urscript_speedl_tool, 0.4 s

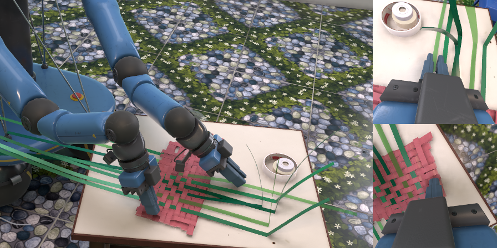R 16 924 881, 37 91 -19, -45 -1 -90, 0. L 234 920 1005, 76 64 -12, -16 0 -99, 11. Camera 1373, 6 60 80, 99 -10 0

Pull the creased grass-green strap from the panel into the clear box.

speedl(in_tool([0.000, 0.000, 0.000, 0.00, 0.00, 0.00]), a=5) # right
rq_move(255) # right
speedl(in_tool([0.053, -0.006, 0.053, 0.02, 0.00, -0.01]), a=5) # left
rq_move(234) # left
